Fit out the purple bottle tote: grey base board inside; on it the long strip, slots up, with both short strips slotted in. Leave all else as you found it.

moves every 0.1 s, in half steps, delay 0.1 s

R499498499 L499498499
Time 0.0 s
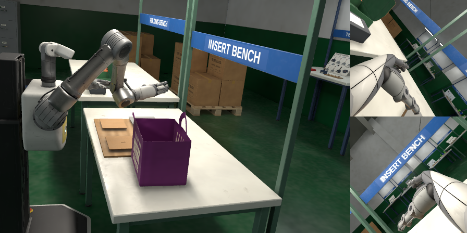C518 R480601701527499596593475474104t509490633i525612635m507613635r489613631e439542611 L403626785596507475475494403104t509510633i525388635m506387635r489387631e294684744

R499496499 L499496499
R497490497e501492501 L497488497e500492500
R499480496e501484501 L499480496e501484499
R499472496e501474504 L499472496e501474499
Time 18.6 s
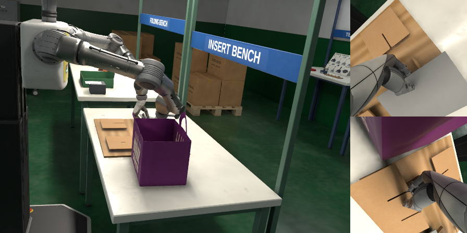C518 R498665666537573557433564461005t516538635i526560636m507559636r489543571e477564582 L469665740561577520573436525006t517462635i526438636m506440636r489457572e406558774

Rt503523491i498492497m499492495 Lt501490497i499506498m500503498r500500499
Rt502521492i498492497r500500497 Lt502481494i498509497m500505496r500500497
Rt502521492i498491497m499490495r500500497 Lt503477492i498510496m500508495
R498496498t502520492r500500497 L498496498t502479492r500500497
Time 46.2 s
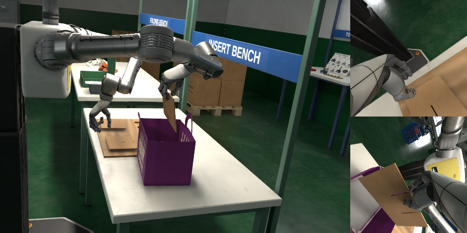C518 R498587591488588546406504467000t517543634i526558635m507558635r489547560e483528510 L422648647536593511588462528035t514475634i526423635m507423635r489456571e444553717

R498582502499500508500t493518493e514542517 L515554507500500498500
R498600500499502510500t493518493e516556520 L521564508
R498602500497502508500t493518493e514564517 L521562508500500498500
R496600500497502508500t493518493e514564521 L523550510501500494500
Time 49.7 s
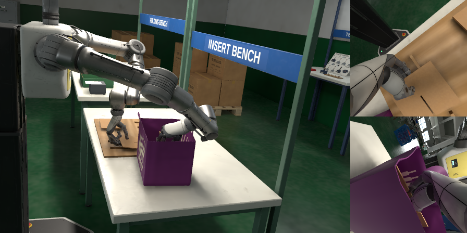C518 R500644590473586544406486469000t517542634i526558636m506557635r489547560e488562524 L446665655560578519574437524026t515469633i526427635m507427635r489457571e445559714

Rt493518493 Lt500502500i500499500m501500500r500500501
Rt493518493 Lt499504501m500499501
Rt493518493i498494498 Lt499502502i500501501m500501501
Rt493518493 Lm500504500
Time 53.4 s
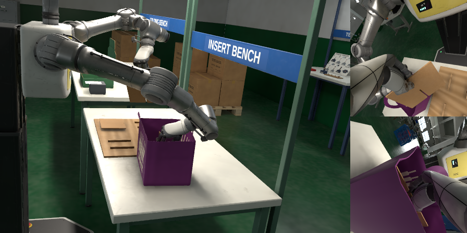C518 R500644591473586544406486469000t517542634i526558635m507557635r489547560e488562524 L470578631516598509525488596000t517458634i526442635m507443634r489453560e434518724

Rt493518493 L568476436479466508500t500481492
Rt493518493 L571486432481466508500t500481492
Rt493518493 L571492430481466508500t499481492
Rt493518493 L571494430479466510500t499481492
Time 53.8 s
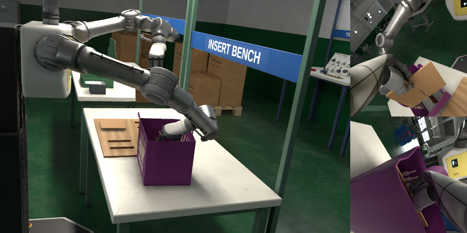C518 R500644590473586544406486469000t517542634i526558635m507557635r489547560e488562524 L482574619508600499504500600000t517458634i526442635m507443635r489453560e440520718

Rt493518493 L571492430479466508500t499481492
Rt493518493 L553494449484476504500t499481492
Rt493518493 L524496476492488501500t499481492
Rt493518493 L504500496t499481492
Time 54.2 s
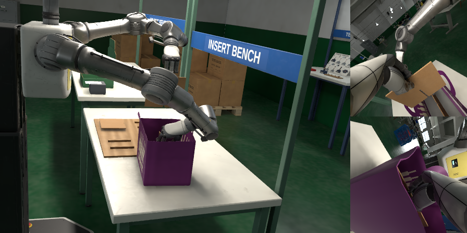C518 R500644590473586544406486469000t517542634i526558635m507557635r489547560e488562523 L496572605502599488482512598000t517458634i526442635m507443635r489453560e447523708

Rt493518493 Lt499481492
Rt493518493 Lt499481492
Rt493518493 Lt499481492
Rt493518493 L498506504498500498500t499481492
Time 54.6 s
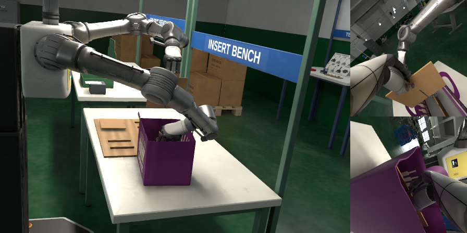C518 R500644590473586544406486469000t517542634i526558635m507557635r489547560e488562523 L497573604503599487481513597000t517458634i526442635m507443635r489453560e447523707

Rt493518493 L493532509494506495500t499481492
Rt493518493 L493562515490510495500t499481492
Rt493518493 L495582514t499481492
Rt493518493 L497592508t499481492
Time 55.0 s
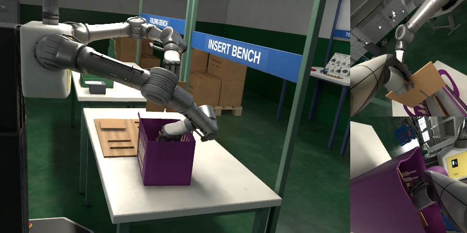C518 R499644590473586544406486469000t517542634i526558635m507557635r489547560e488562523 L497579605504598483485517597000t517458634i526442635m507443635r489453560e447530710

Rt493518493 L496594502500500498500t499481492
Rt493518493 L496592500t499481492
Rt493518493 L496582500t499481492
Rt493518493 L496572502t499481492
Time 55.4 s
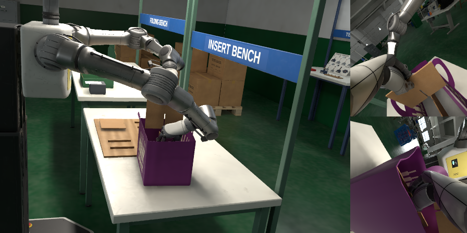C518 R500644590473586544406486469000t517542634i526558635m507557635r489547560e488562523 L497599606505598482485518597000t517458634i526442635m507443635r489453560e448542711

Rt493518493 L498564504t499481492
Rt493518493 L498556502t498481492
Rt493518493 L496556500t498481492
Rt493518493 L498550500t498481492
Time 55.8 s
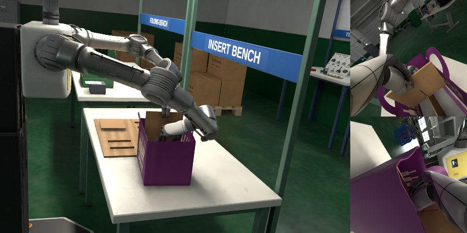C518 R500644590473586544406486469000t517542634i526558635m507557635r489547560e488562523 L496615606505598482485518597000t517458634i526442635m507443635r489453560e448554710

Rt493518493 L498530502t498481492
Rt493518493 Lt498481492
Rt493518493 Lt498481492
Rt493518493 Lt498481492
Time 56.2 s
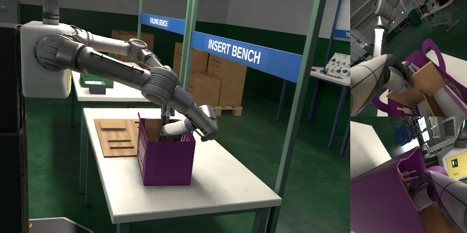C518 R500644590473586544406486469000t517542634i526558635m507557635r489547560e488562523 L496621606505598482485518597000t517458634i526442635m507443635r489453560e448557710

Rt493518493 Lt498481492
Rt493518493 Lt498481492
Rt493518493 L498502500t498481492
Rt493518493 L498510500t498481492
Rt493518493 L498518500t498481492
Rt493518493 L498522500t498481492
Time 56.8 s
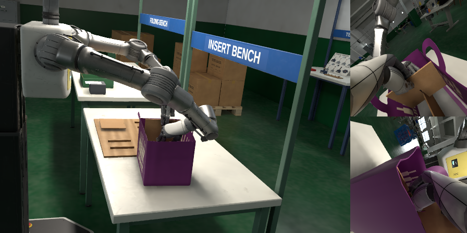C518 R500644590473586544406486469000t517542634i526558635m507557635r489547560e488562523 L496622606505598482485518597000t517458634i526442635m507443635r489453560e448557710

Rt493518493 L498524500t498481492
Rt493518493 L496526502t498481492
Rt493518493 L496528502t498481492
Rt493518493 L498530502500500500500t498481492
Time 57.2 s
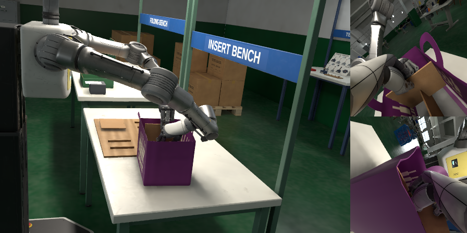C518 R500644590473586544406486469000t517542634i526558635m507557635r489547560e488562523 L496627606505598482485518597000t517458634i526442635m507443635r489453560e448561709

Rt493518493 L498530500t498481492
Rt493518493 L498530500t498482493i498506498
Rt493518493 L498522502t499491497i499503499m499503499
Rt493518493 L496510502t500501500i501500500m500501500
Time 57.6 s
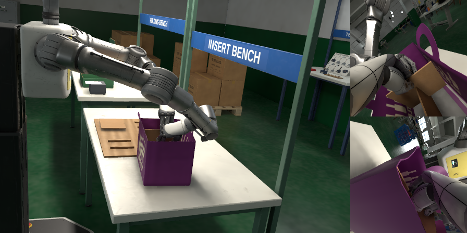C518 R500644590473586544406486469000t517542634i526558635m507557635r489547560e488562523 L497634606505598482485518597000t517458634i525442635m507443635r489453560e447566708

Rt493518493 Li501500500m500499500
Rt493518493 Li500499500
Rt493518493 L498500502t500501500m500499500
Rt493518493 Li500498500m500498500
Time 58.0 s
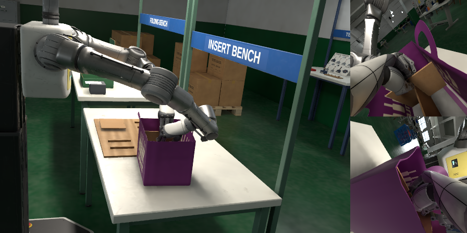C518 R500644590473586544406486469000t517542634i526558635m507557635r489547560e488562523 L496635606505598482485518597002t517459634i526441635m507441635r489453560e447567708

Rt493518493 Lt499506500i500494500m500494500r500501501
Rt493518493 Lt498511500i500490500m500488499r500502505
Rt493518493m499494497 Lt498513500i500492500m500491500r500501506
Rt493518493 Lt498513500i500496500r500501506
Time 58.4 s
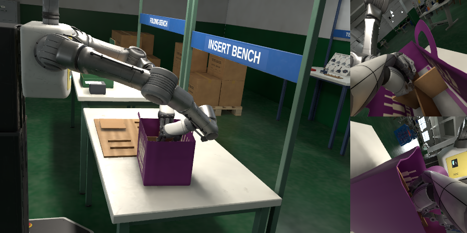C518 R500644590473586544406486469000t517542634i526558635m507557635r489547560e488562523 L496635606505598482485518597015t516463633i526432635m507432635r489455564e447567708

Rt493518493 Lt498510501r500501506
Rt493518493 Lt499508501m499500500
Rt493518493 Lt499506502
Rt493518493 Lr500500501
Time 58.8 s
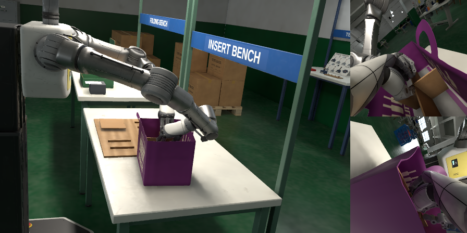C518 R500644590473586544406486469000t517542634i526558635m506557635r489547560e488562524 L496635606505598482485518597024t515471633i526430635m507430635r489456570e447567708

Rt493518493
Rt493518493
Rt493518493 Lt499503501
Rt493518493
Rt493518493
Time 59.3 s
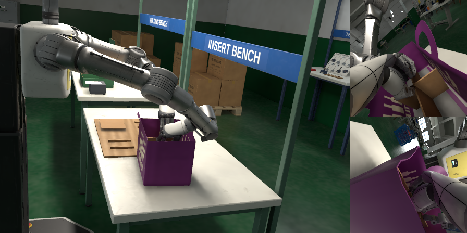C518 R500644590473586544406486469000t517542634i526558635m506557635r489547560e488562524 L497635606505598482485518597025t515471634i526430635m506430635r489456571e447567708

Rt493518493 Lt500502501
Rt493518493
Rt493518493 Lt500502501
Rt493518493 Lt500501501
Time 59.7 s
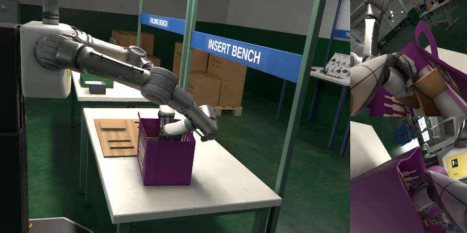C518 R500644590473586544406486469000t517542634i526558635m506557635r489547560e488562524 L497635606505598483485518597024t515471634i526430635m506430635r489456571e447566708

Rt493518493
Rt493518493
Rt493518493
Rt493518493
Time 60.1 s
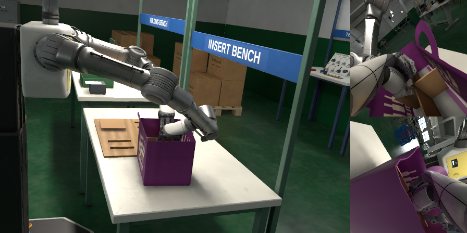C518 R500644590473586544406486469000t517542634i526558635m506557635r489547560e488562524 L497635606505598483485518597023t515469635i526430635m506430635r489456571e447566708

Rt493518493
Rt493518493 Lt500502500
Rt493518493
Rt493518493
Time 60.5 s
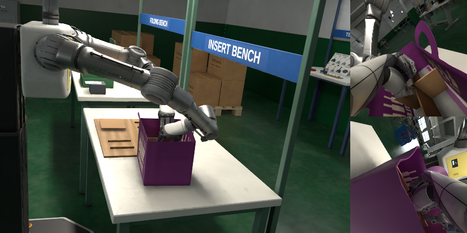C518 R500644590473586544406486469000t517542634i526558635m506558635r489547560e488562524 L497635606505598483485518597023t515469635i526430635m506430635r489456571e447566708

Rt493518493
Rt493518493 Lt500501500
Rt495513495i499494498m500495498 L496498502
Rt498504498i500498499m500498499 L495466506500502500500
Rt500499500i500501500m500501500 L495430512500504500500t499504500i500497500m500498500
